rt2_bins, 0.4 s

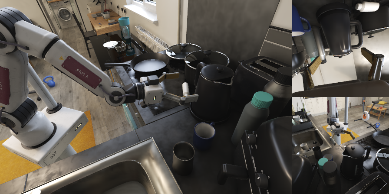R 690 294 190, 78 61 -17, -61 79 0, 144. Camera 765 -194 564, -36 67 -65, 92 38 -12

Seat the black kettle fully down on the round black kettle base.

1 128 128 128 128 128 128 1
